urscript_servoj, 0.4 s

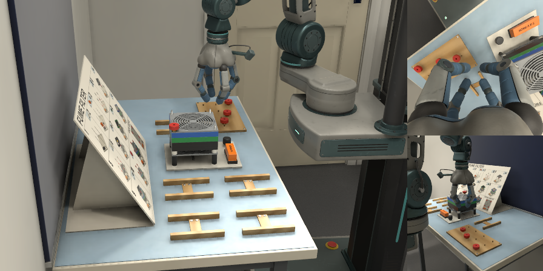R joints 67 -93 2 123 0 55 9, 395 -19 125, 0 0 -100, 95 30 0, 35, tips 0 -27 158, 27 0 157, 0 27 158, -27 0 158. Torso joints 548. Base. Camera 564 1417 696, -8 -90 -44, -100 9 1
servoj([1.1678, -1.6300, 0.0306, 2.1415, 0.0019, 0.9651, 0.1556])
rq_move(200)
set_thumb([0.000, -0.027, 0.158])
set_index([0.027, 0.000, 0.157])
set_middle([0.000, 0.027, 0.158])
set_ring([-0.027, 0.000, 0.158])
set_torso([0.548])
set_base([0.000, 0.000, 0.0000])

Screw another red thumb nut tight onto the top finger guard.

servoj([1.2752, -1.6145, 0.0748, 2.3573, 0.0001, 0.7078, -0.3740])
set_base([0.000, 0.000, -0.0003])
